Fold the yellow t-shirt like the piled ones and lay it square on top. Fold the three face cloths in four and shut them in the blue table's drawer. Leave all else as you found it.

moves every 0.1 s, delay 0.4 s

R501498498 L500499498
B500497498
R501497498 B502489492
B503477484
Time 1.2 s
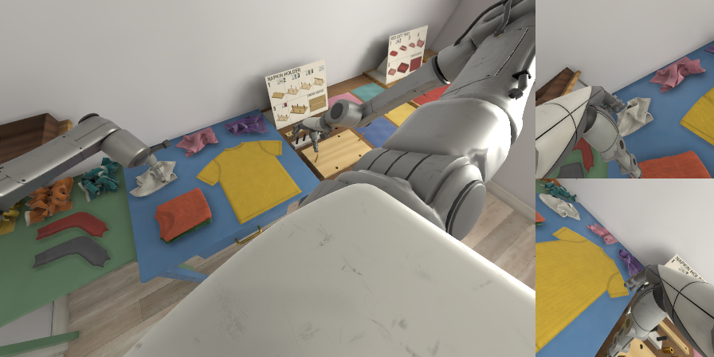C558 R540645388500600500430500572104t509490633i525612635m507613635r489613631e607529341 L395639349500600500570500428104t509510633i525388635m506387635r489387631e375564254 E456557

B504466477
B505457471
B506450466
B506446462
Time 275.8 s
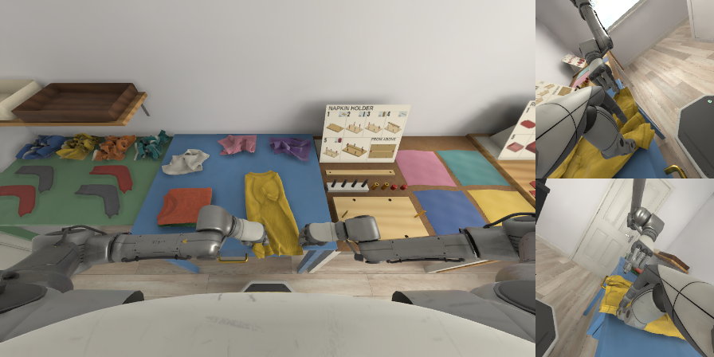C555 R533679301460591500409460507000t517543633i518558634m507548568r489547560e639590275 L489671298507600501400507496020t515474634i516423636m506453580r489456571e378613276 E500554

Rt501513495 L484489500501500496500
Rt501513495 L483490500500500495500
Rt501513495 L482492500500500495500
Rt501513495 L481494499500500495500
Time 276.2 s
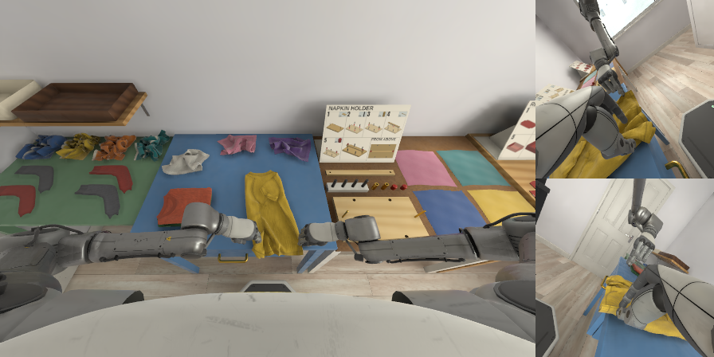C555 R533679301460591500409460507000t517543633i518558634m507548568r489547560e639590275 L483666299514599501401514496019t515474634i517424636m506453580r489456571e370606274 E500554

Rt501513495 L481496499500500496500
Rt501513495 L481496499500500496500
Rt501513495 L481496499500500496500
Rt501513495 L482497499500500496500
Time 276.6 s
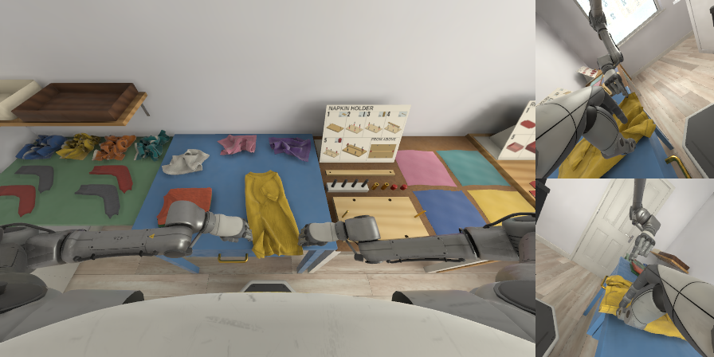C555 R533679301460591500409460507000t517543633i518558634m507548568r489547560e639590275 L476662299521598501402521496019t515473634i517424636m506453580r489456571e363597271 E500554

Rt501513495 L482498499500500497500
Rt501513495 L481498498500501497500
Rt501513495 L481498498500501496500
Rt501513495 L482499499500500496500
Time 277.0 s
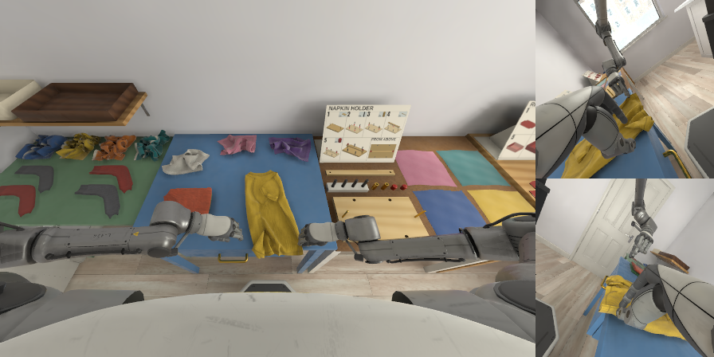C555 R533679301460591500409460507000t517543633i518558634m507548568r489547560e639590275 L468661299527596502404527496019t515473634i517424636m506453580r489456571e356586269 E500554

Rt501513495 L483499499500500497500
Rt501513495 L487499500
Rt501513495 L494499500500500500500
Rt501513495
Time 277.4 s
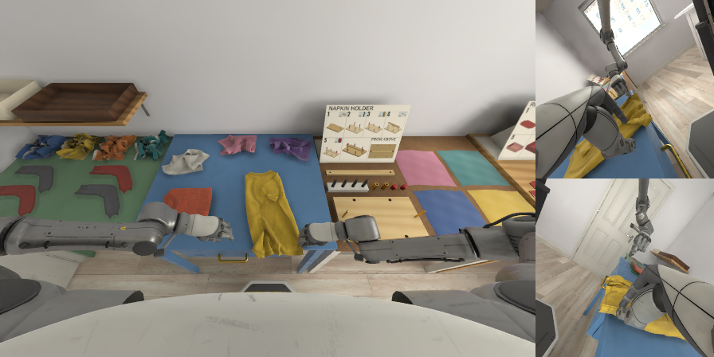C555 R533679301460591500409460507000t517543633i518558634m507548568r489547560e639590275 L461660299532595502405532497019t515473634i517424636m506453580r489456571e353574272 E500554

Rt501513495
Rt501513495
Rt501513495
Rt501513495
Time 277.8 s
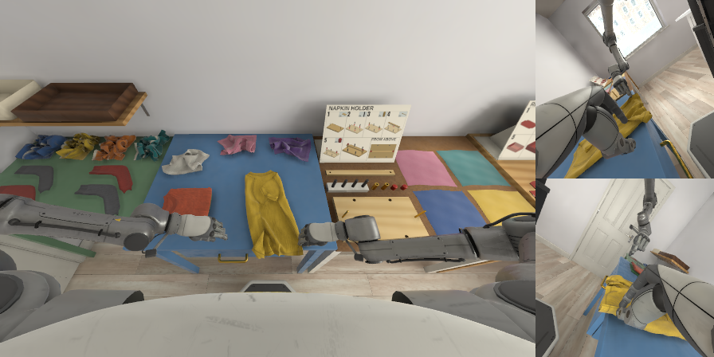C555 R533679300460591500409460507000t517543633i518558634m507548568r489547560e639590275 L456660299534594502406534496019t515473634i517424636m506453580r489456571e354561281 E500554

Rt501513495 L502499499
Rt501513495
Rt501513495 L501500498
Rt501513495
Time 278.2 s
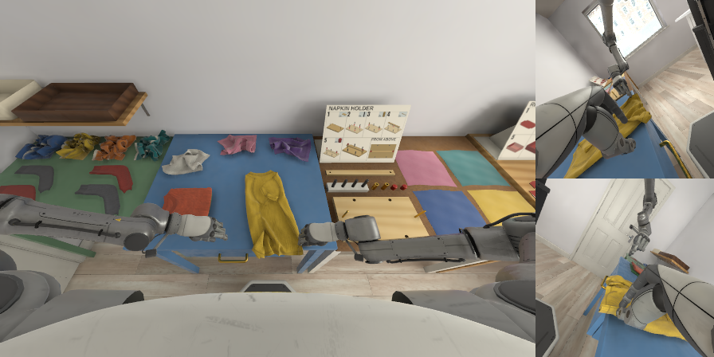C555 R533679301460591500409460507000t517543633i518558634m507548568r489547560e639590275 L456660299534594502406534496019t515473634i517424636m506453580r489456571e354561281 E500554

Rt501513495
Rt501513495 L505500498t500499500i500502500
Rt501513495 L513502497499501502500t500495499i500507499m500500499r500500499
Rt501513495 L511503499499501505500t500498500i499503500m501500500r500501500e496545464
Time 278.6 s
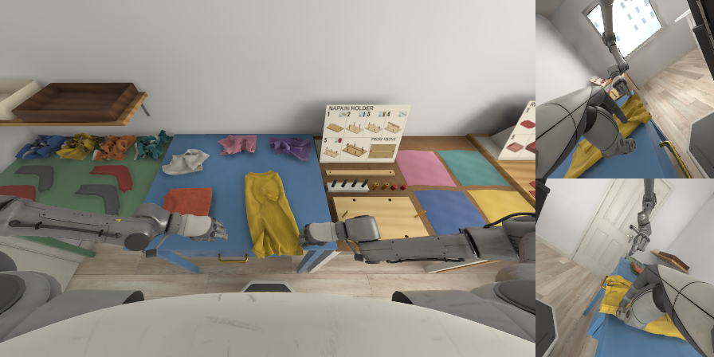C555 R533679301460591500409460507000t517543633i518558634m507548568r489547560e639590275 L456660299534594502406534496019t515473634i517424636m506453580r489456571e354562280 E500554

Rt501513495 L508503501500500506500r500501500
Rt501513495 L508503501501499506500i500501500r500500501
Rt501513495 L517505502501499509500i500503499m499500500
Rt501513495 L524508502500499512500t500495499i501508498m499500499r500499499
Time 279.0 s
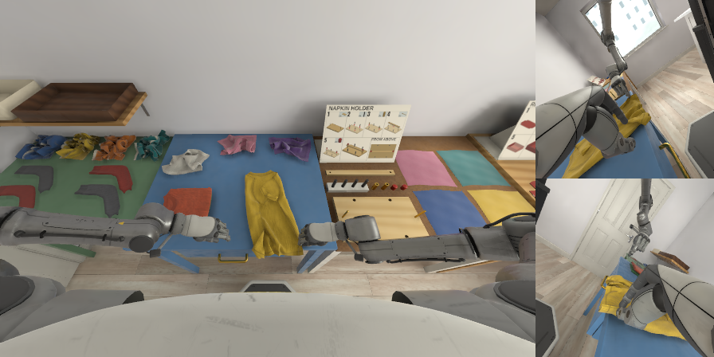C555 R533679301460591500409460507000t517543633i518558634m507548568r489547560e639590275 L460661299532595500405532497015t515471634i517428636m506453580r489456571e353568276 E500554

Rt501513495 L528509502500500514500t500497500i500503500m499500500r500500499
Rt501513495 L527509502500500514500t500499500i500499500
Rt501513495 L526509502500500514500t500495499i500503499m500500499
Rt501513495 L525510501500500513500t500499500i500501500m500500501r500500501
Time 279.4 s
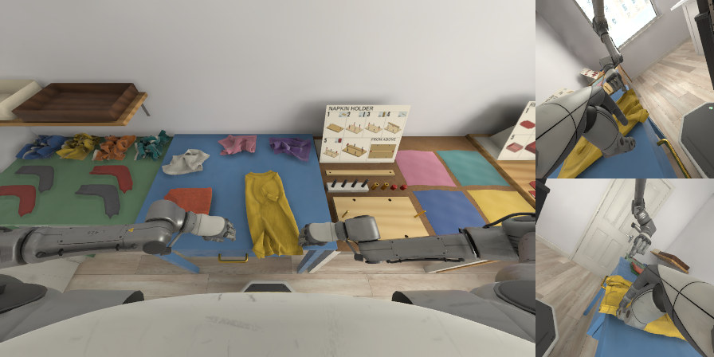C555 R533679301460592500409460507000t517543633i518558634m507548568r489547560e639590275 L465663300520598500402520497014t515471634i516430635m507453580r489457572e355584268 E500554

Rt501513495 L526511500500500511500t500498500
Rt501513495 L526511500500500510500t500497500i500502500m500500499r500500499
Rt501513495 L522513500500500511500t500501500i500499500m500499500r499500500
Rt501513495 L517517500500500511500t500498500i500502500r499500500
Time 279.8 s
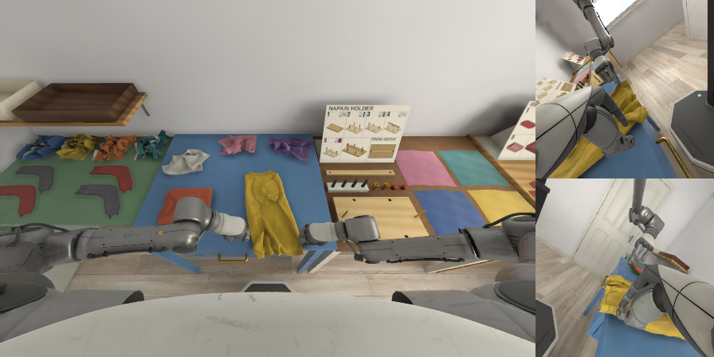C555 R533679301460591500409460507000t517543633i518558634m507548568r489547560e639590275 L475668301500600500400500496008t516467634i517434634m506453579r489457571e366602273 E500554

Rt501513495 L510521500500500508500t500497499i500503499r500500501
Rt501513495 L504524499t501489497i501510497m500500497r501499497
Rt501513495 L500517498t500500501i500500501m500501500r501500500
Rt501513495 L498507498t499500500i500499500
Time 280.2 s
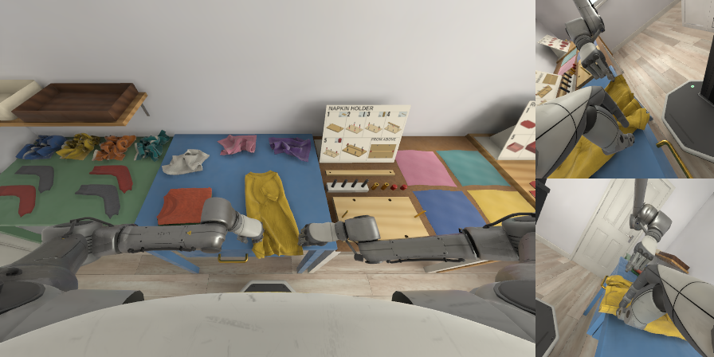C555 R533679301460591500409460507000t517543633i518558634m507548568r489547560e639590275 L484674301484599499401484496006t516466634i517434635m507453580r489457571e381613282 E500554

Rt501513495 Lt499506502i499494502
Rt501513495 Lt500502501i500498501
Rt501513495
Rt501513495
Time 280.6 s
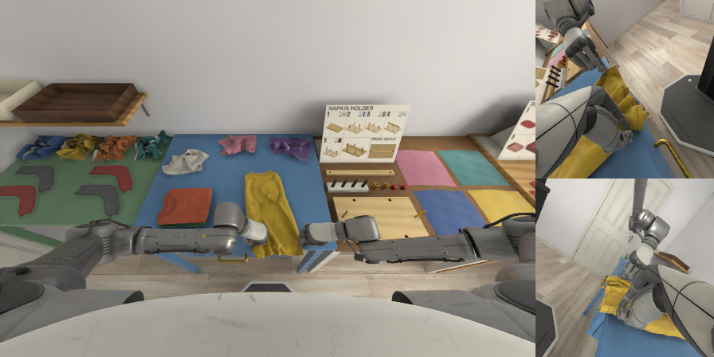C555 R533679301460591500409460507000t517543633i518558634m507548568r489547560e638590275 L486682301479598499402479496000t517461633i517438635m507453579r490456570e387618283 E500554

Rt501513495
Rt501513495 L498499500
Rt501513495
Rt501513495
Rt501513495
Rt501513495
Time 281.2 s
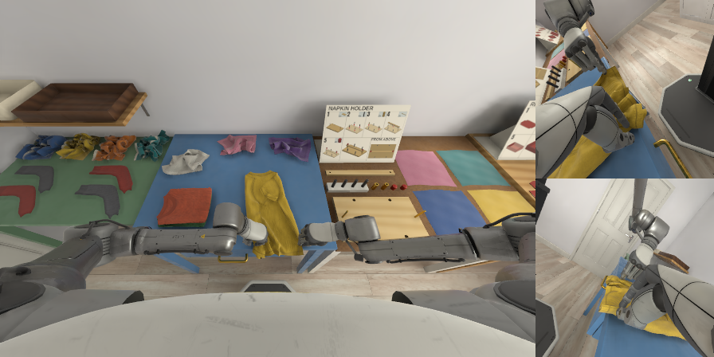C555 R533679301460591500409460507000t517543633i518558634m507548568r489547560e638590275 L485682301479598499402479496004t516464635i517436636m507453580r490457571e387618282 E500554

Rt501513495
Rt501513495
Rt501513495 L499500499
Rt501513495 L499501499
Rt501513495
Rt501513495 L500501499
Rt501513495
Rt501513495 L499500499i499500500
Rt501513495 L494500499
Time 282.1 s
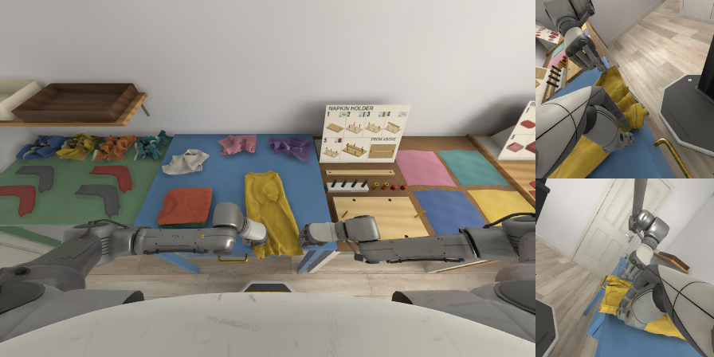C555 R533679301460591500409460507000t517543633i518558634m507548568r489547560e638590275 L485682301479598499402479496004t516464635i517435636m507453580r490457571e387617282 E500554

Rt501513495 L490500499
Rt501513495 L489500499
Rt501513495 L489500499
Rt501513495 L488501499
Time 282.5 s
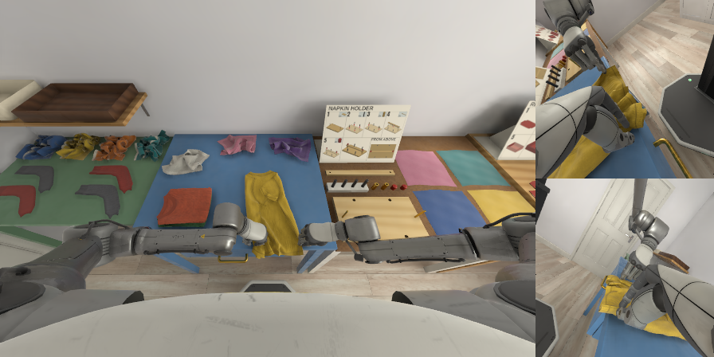C555 R533679301460591500409460507000t517543633i518558634m507548568r489547560e638590275 L485682301479598499402479496004t516464635i517436636m507453580r490457571e387618282 E500554

Rt501513495 L488501499
Rt501513495 L489501499
Rt501513495 L489501499
Rt501513495 L489500499
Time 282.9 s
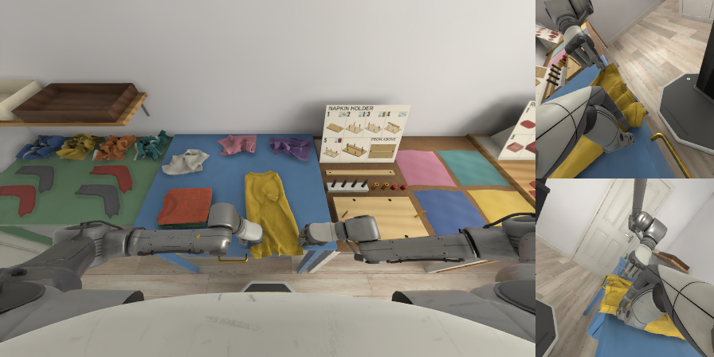C555 R533679301460591500409460507000t517543633i518558634m507548568r489547560e639590275 L481683301479598499402479496004t516464635i517435636m507453580r490457571e383616281 E500554

Rt501513495 L488500499
Rt501513495 L488501500
Rt501513495 L489501500
Rt501513495 L488501499i500499499
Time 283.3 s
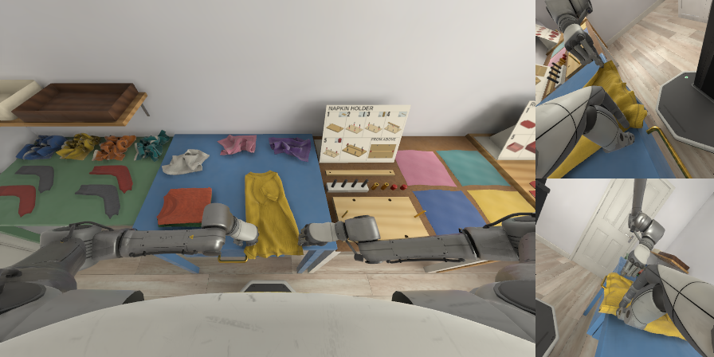C555 R533679301460591500409460507000t517543633i518558634m507548568r489547560e638590275 L476683301479598499402479496004t516464635i517436636m507453580r490457571e380613279 E500554

Rt501513495 L488501499
Rt501513495 L489501499
Rt501513495 L489500499
Rt501513495 L488500499i500499501
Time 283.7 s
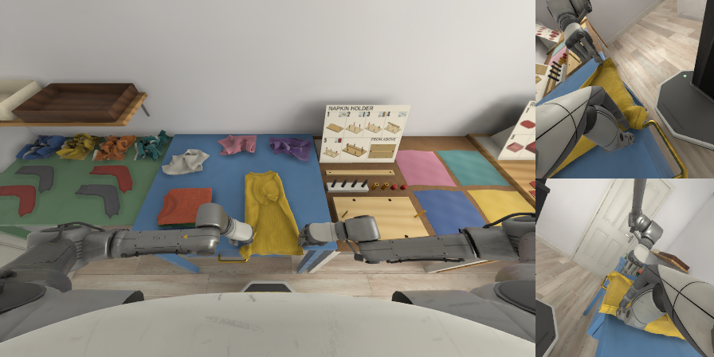C555 R533679301460591500409460507000t517543633i518558634m507548568r489547560e639590275 L472683302480598499402480496004t516464635i517436636m507453580r490457571e376611278 E500554

Rt501513495 L488500499
Rt501513495 L489501499
Rt501513495 L489501499
Rt501513495 L488501499
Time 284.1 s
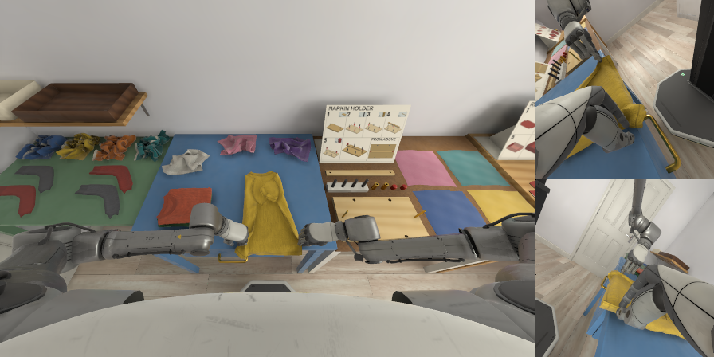C555 R533679301460591500409460507000t517543633i518558634m507548568r489547560e639590275 L467683301479598499402479496004t516464635i517436635m507453580r490457571e373608276 E500554

Rt501513495 L488501499
Rt501513495 L488501499
Rt501513495 L489501500
Rt501513495 L493500500
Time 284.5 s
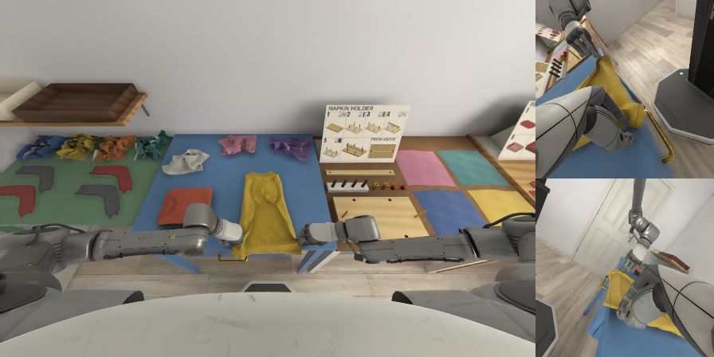C555 R533679301460591500409460507000t517543633i518558634m507548568r489547560e639590275 L463683301480598499402480496004t516464635i517435635m507453580r490457571e370605274 E500554

Rt501514495 Li499499501
Rt501514495
Rt501514495
Rt501514495 Li499499500
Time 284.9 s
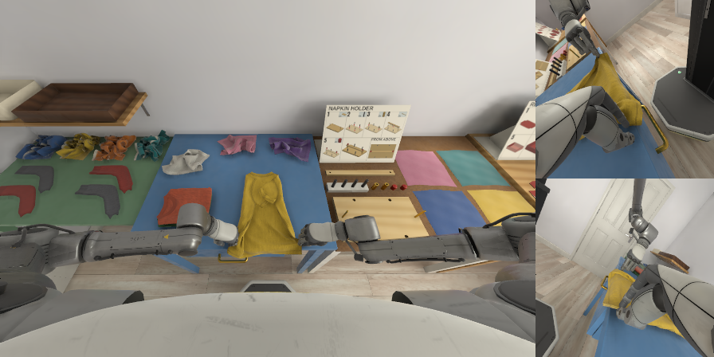C555 R533679301460591500409460507000t517543633i518558634m507548568r489547560e639590275 L458683301480598499402480496004t516464635i517435635m507453580r490457571e367602273 E500554

Rt501514495
Rt501514495
Rt501514495
Rt501514495
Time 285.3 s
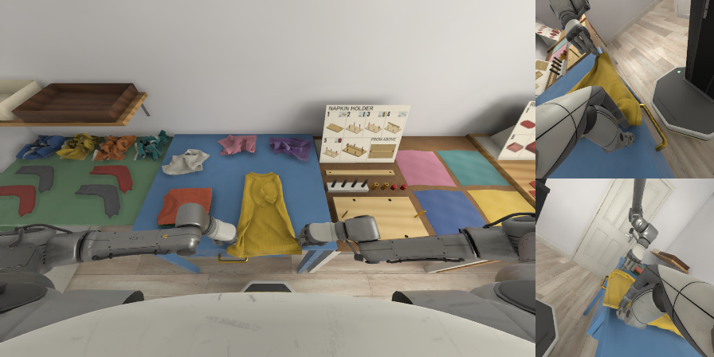C555 R533679301460591500409460507000t517543633i518558634m507548568r489547560e639590275 L458683301479598499402479496004t516464635i517436636m507453580r490457571e366602273 E500554

Rt501514495 Li499498500
R499499499t501514495
R493494499500499495500t501514495 L499494499
R485488498501498488500t501514495 L498487499i499498500
R481487498501497485500t501514495i502486495 L497484499501499499500t500501500
R482489497501498486500t501514495 L498486499503497498500t500500499i500500499
R486492497501499488500t501514495 L498490497505494497500t500502500i500499500
R490495497500499491500t501515494 L499493495508491495500t500501500i500499500
R492497497500499494500t501516494 L499494493510489493500t500502500i500497500
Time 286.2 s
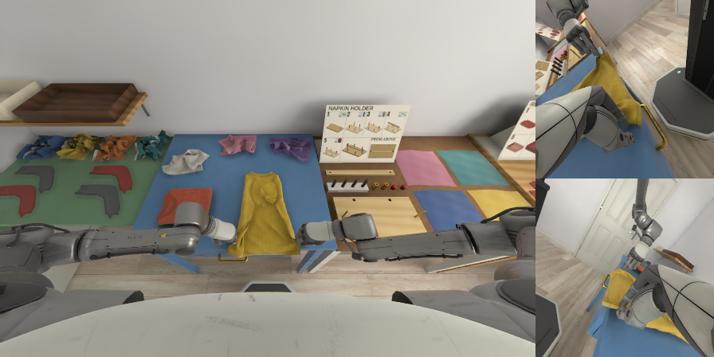C555 R530677301467594500406467506000t517543633i518558634m507548568r489547560e637588279 L457681301479598499402479496004t516464635i517435636m507453580r490457571e365600273 E500554

R493497497500500494500t501516494 L499495493510488493500i500498500
R492497497500500494500t501516494 L499496492510488494500t500502500i500497500
R492498498500500494500t501516494 L499496491511488494500
R492498498500500494500t501516494 L499496491511488493500t499502500i499498500
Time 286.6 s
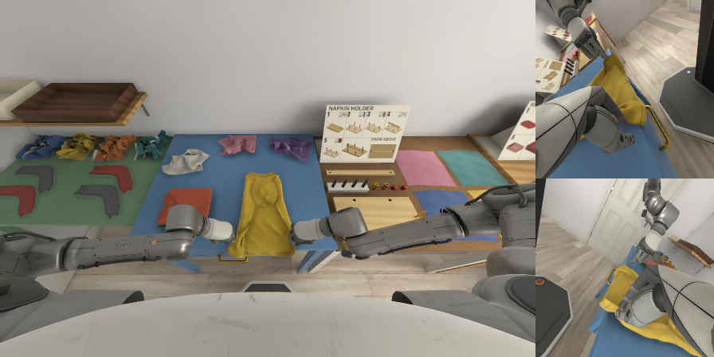C555 R525674300484599500401484503000t517543634i518557635m507548568r489547560e632585290 L457676301484599504402485487006t516465634i517434635m507453580r490457571e362600265 E500554

R492498498500500494500t501516494 L500497490511488493500
R492498497500500494500t501516494 L500498490511489493500i499498500
R492498497500500493500t501516494 L500498490510489494500t500501500
R492499498500500493500t501516494 L499499491510488494500t500502500i500498500
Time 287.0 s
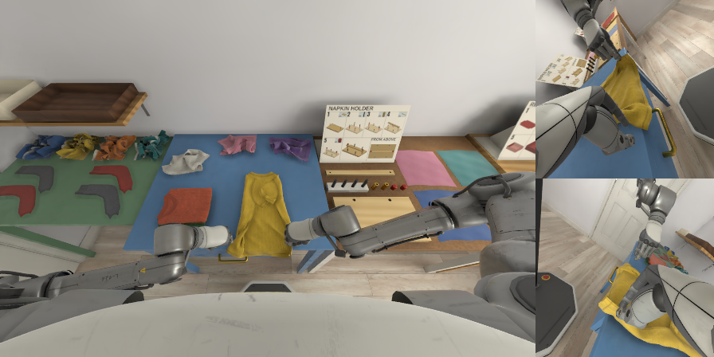C555 R523673299493600500400493503000t517543634i518557635m507548568r489547560e628584296 L457674299492598516405497468008t516467634i517432635m507453580r490457571e361605246 E500554

R492499498500500494500t501516494 L500500491511488493500
R492499497500500494500t501516494 L501501490511488493500t500503500i500497500
R493500498500500494500t501516494 L502502490510488493500t500501500i500498500
R493501498500500493500t501516494 L502503490510488493500t500503500i500496500
